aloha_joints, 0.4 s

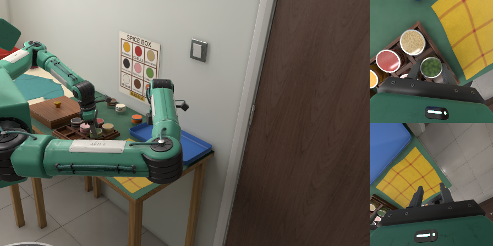R joints 98 44 -88 104 -82 97 -103, 567 -200 178, -1 0 -100, -27 -96 1, 44. L joints 96 51 -106 128 76 -70 51, 480 174 47, 19 -11 -97, -48 -88 1, 53. Torso joints 539. Camera -32 -1078 814, 56 69 -46, 80 -59 10
[1.681, 0.886, -1.844, 2.240, 1.331, -1.229, 0.893, 0.48, 1.717, 0.764, -1.527, 1.823, -1.432, 1.688, -1.796, 0.40, 0.539]

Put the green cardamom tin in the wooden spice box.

[1.681, 0.885, -1.844, 2.239, 1.333, -1.229, 0.893, 0.58, 1.717, 0.764, -1.527, 1.823, -1.432, 1.688, -1.796, 0.40, 0.539]
